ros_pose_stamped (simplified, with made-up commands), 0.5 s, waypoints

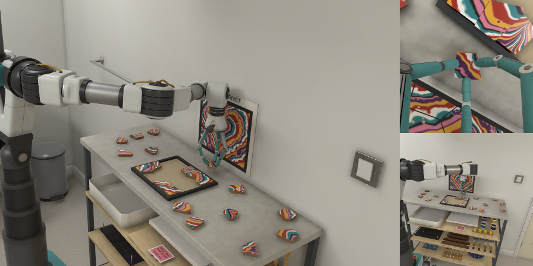R 591 -469 48, 0 0 -100, 6 100 0, 30, tips 0 -20 199, 20 12 199, -18 11 199. Base. Camera -549 -1445 792, 68 63 -38, 70 -72 6
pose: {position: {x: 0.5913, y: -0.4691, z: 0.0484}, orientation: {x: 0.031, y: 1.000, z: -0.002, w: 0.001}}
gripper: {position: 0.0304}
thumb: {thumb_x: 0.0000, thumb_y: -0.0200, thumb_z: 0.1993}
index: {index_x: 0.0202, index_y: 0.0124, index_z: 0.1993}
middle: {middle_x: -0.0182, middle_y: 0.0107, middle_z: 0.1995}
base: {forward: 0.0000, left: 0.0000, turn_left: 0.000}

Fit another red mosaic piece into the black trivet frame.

pose: {position: {x: 0.4693, y: -0.4798, z: 0.0543}, orientation: {x: 0.513, y: 0.858, z: -0.001, w: -0.001}}
gripper: {position: 0.0158}
thumb: {thumb_x: 0.0000, thumb_y: -0.0104, thumb_z: 0.1968}
index: {index_x: 0.0061, index_y: 0.0040, index_z: 0.1951}
middle: {middle_x: -0.0053, middle_y: 0.0026, middle_z: 0.1953}
base: {forward: 0.0001, left: -0.0006, turn_left: 0.000}
